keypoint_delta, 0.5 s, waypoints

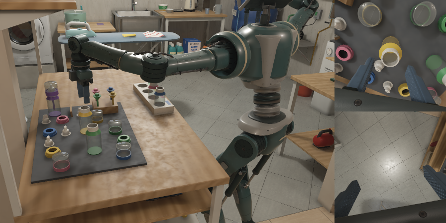R 500 289 1797, 0 100 0, -72 0 -69, 110. L -309 475 1077, -1 100 1, 54 1 -84, 55. Base. Camera 639, 2 44 90, 100 -3 0

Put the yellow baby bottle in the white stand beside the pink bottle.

R500500500 L500544500500500500500500500 B500500500
